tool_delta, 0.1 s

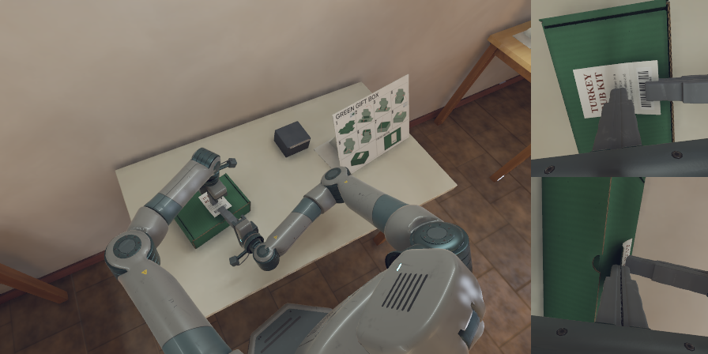R -111 1050 492, -60 31 74, -19 -95 24, 0. L -146 1043 526, -1 100 1, 63 1 -78, 0. Base. Camera 1149, 4 85 52, 100 -4 0

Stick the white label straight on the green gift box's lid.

R500500501500500500501 L503498518500500500500 B500500500
